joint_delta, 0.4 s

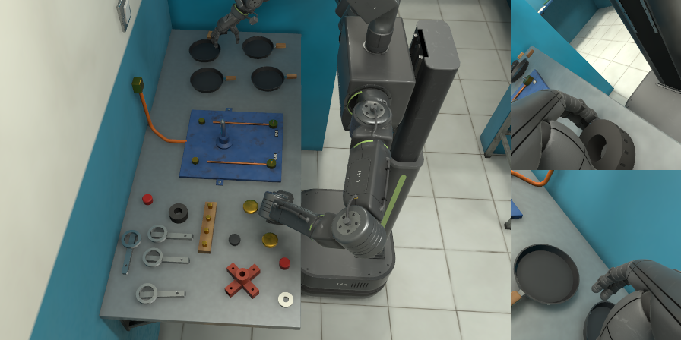R joints 109 82 -124 105 81 -38 12, 502 -394 117, 0 0 -100, 97 26 0, 68, tips 13 -1 105, 20 80 105, 5 80 105, -8 34 55, -18 33 50. L joints 87 85 -126 124 109 -47 -87, 270 268 8, 0 1 -100, 26 97 1, 52, tips 13 -7 105, 20 -70 106, 5 -72 106, -8 -34 55, -18 -33 50. Torso joints 718. Base. Camera 321 1041 1279, 3 -59 -81, -100 -5 0

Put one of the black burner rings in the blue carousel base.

R500500500500500500500499t500500500i500500500m500500500r500500500l500500500 L507507506508499490511483t501477497i499509500m500512497r500500497l501500498 B500500500
